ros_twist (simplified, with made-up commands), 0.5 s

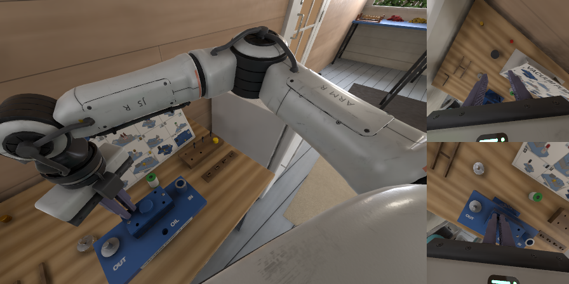R 355 93 935, 0 0 -100, 72 -70 1, 8. L 539 282 1088, 0 0 -100, 91 -41 0, 54. Base. Camera 143 -34 1310, 63 -29 -72, -42 -91 0

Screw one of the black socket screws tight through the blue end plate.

right_twist: {linear: {x: -0.001, y: -0.001, z: 0.000}, angular: {x: 0.01, y: 0.00, z: -2.08}}
right_gripper: {position: 0.000}
left_twist: {linear: {x: 0.000, y: 0.000, z: 0.000}, angular: {x: 0.00, y: 0.00, z: 0.00}}
left_gripper: {position: 0.054}
cmd_vel: {linear: {x: 0.000, y: 0.000}, angular: {z: 0.000}}
